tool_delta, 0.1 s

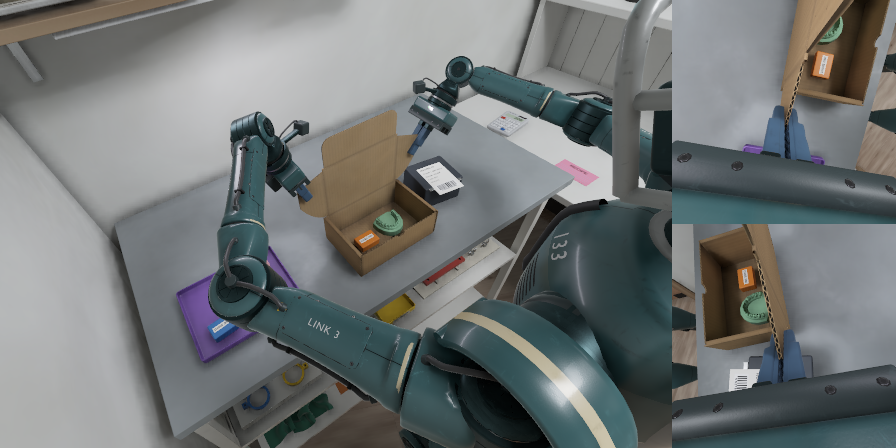R 156 555 753, -54 76 -36, -55 0 84, 2. L -107 534 578, 31 93 20, 54 0 -84, 2. Base. Camera 717, -5 74 67, 100 7 0

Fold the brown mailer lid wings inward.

R499498500497500503498 L500501500501500496498 B500500500
